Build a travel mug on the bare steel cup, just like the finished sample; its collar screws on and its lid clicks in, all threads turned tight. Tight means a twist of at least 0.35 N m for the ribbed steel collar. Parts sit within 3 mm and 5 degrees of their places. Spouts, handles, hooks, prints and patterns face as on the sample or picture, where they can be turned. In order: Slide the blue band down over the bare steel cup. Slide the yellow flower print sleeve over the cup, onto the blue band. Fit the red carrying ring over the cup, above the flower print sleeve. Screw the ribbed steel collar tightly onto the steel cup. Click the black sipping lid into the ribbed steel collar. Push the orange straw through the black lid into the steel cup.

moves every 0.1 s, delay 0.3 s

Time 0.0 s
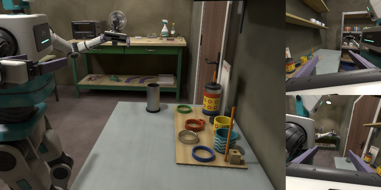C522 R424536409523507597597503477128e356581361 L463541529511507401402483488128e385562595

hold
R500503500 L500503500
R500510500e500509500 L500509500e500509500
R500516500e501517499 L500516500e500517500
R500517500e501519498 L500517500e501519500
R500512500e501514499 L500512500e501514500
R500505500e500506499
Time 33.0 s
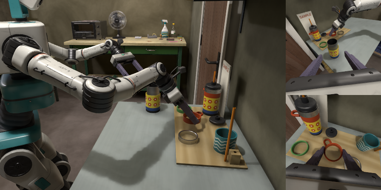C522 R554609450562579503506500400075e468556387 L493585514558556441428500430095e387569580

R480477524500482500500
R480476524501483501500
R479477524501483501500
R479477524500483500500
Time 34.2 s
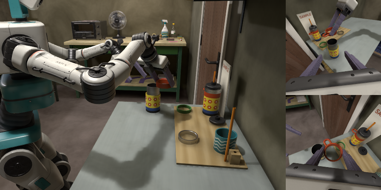C522 R524581484539579547577499437075e469548385 L493585514558556441428500430095e387569580

R485503516500492500500
R492505509500496500500
R497504504
hold
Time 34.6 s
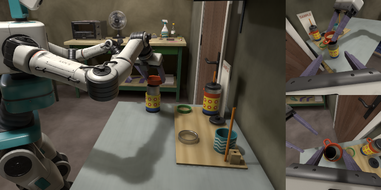C522 R515581494529579555589500454075e471548389 L493585514558556441428500430095e387569580

R499500501
hold
R500500500
hold
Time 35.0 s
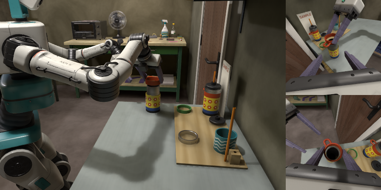C522 R513582497527579556590500457075e471549391 L493585514558556441428500430095e387569580

hold
R500503500
R500506501
R499508501
R499509501
R500512500
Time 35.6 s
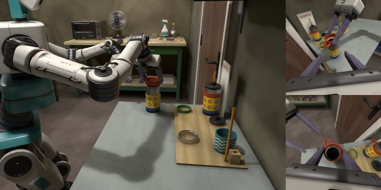C522 R513583497527579556590500457075e471549391 L493585514558556441428500430095e387569580

R500515500
R500518500
R500519500
R500516500
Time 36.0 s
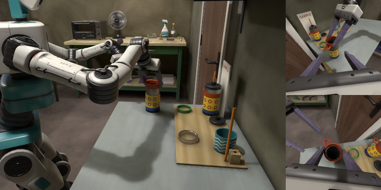C522 R512588497527579556590500457075e471551391 L493585514558556441428500430095e387569580

R500510500
R500504500
R500501500
hold
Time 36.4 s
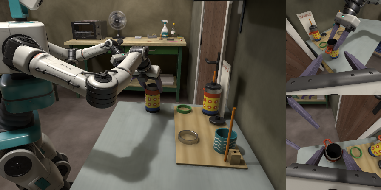C522 R512595497527579556590500457075e470553390 L493585514558556441428500430095e387569580

hold
R500500500500500500513
hold
hold
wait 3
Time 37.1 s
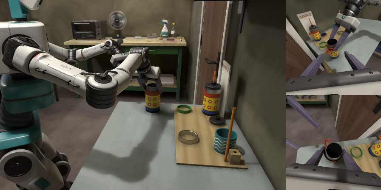C522 R512596497527579556590500457075e469554390 L493585514558556441428500430095e387569580

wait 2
R499495497500500500503 L502505498
R497489493 L505511495
R494482486 L507517492
R493478480499499500500 L508521492
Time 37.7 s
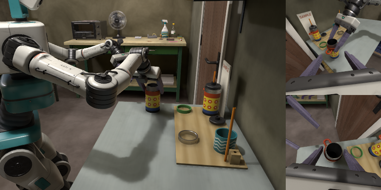C522 R512596497527579556590500457088e469554390 L493586514558556441428500430095e387569580

R499483473496496501500 L509522491
R507492466493492501500 L509521491
R514503463490489501500 L510522490501500501500
R519512462488488501500 L509522490
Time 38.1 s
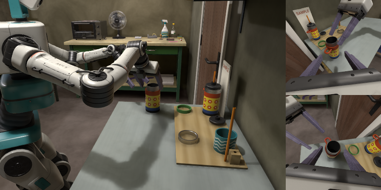C522 R510588490526579555591499458091e468550385 L497593511557556440428500431095e389572577

R521515462488488501500 L509522491
R521514462488487501500 L509521492
R521514462488487500500 L507517493
R521515462487487500500 L505512494
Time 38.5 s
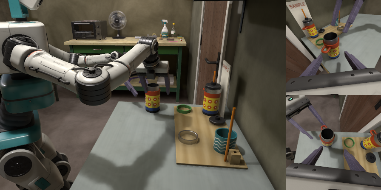C522 R517590473516587546596496474091e467547381 L501603506557557441428500431095e392575572

R521514462487487500500 L503507497
R521513462487487500500
R522513461487488500500
R522514461488488500500
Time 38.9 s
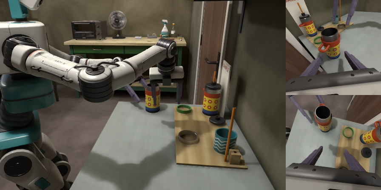C522 R526596457507595531600494495091e468546383 L504610503557557441428500431095e394577567

R522514460488487500500
R522514461488487500500
R519515468489490500500
R514516476492493500500
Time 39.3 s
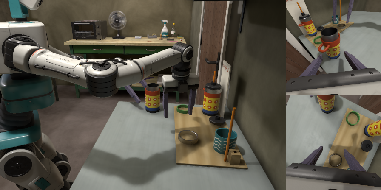C522 R536602439502599515599496515091e471545389 L504610503557557441428500431095e394577567

R508514487495496500500
R503511495498498499500
R501507499
R501503500
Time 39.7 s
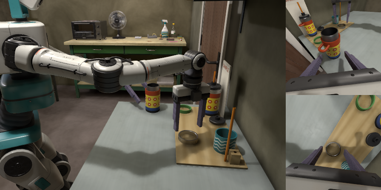C522 R543609426499600501596500529091e474544396 L504610503557557441428500431095e394577567

hold
hold
hold
hold
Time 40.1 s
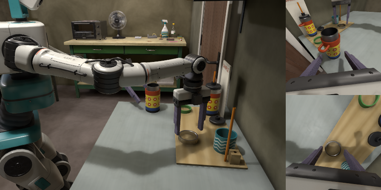C522 R543611426500600500595500530091e474545396 L504610503557557441428500431095e394577567

hold
R500505500 L504504496
R500509499 L509507491
R500513500 L513510486
R500513500 L516513483
R500512500 L515513484
